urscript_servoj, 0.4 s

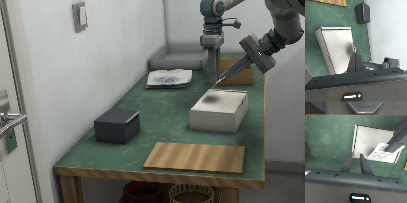R joints 125 21 -126 86 -54 74 59, 651 -136 124, -1 0 -100, 16 99 0, 30. L joints 126 12 -114 125 -123 72 26, 609 -32 157, 78 -12 -61, 60 -9 79, 0. Torso joints 523. Base. Camera 499 1318 543, 25 -91 -32, -97 -24 -7
servoj([2.1862, 0.3690, -2.1933, 1.5069, -0.9510, 1.2967, 1.0235]) # right
rq_move(196) # right
servoj([2.1985, 0.2053, -1.9844, 2.1873, -2.1431, 1.2631, 0.4456]) # left
rq_move(255) # left
set_torso([0.523])
set_base([0.000, 0.000, 0.0000])

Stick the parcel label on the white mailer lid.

servoj([2.1690, 0.3136, -2.1822, 1.4710, -0.9383, 1.2918, 1.0434]) # right
servoj([2.1337, 0.1816, -2.0139, 2.2540, -2.2347, 1.3257, 0.5449]) # left
set_base([0.000, 0.000, 0.0002])
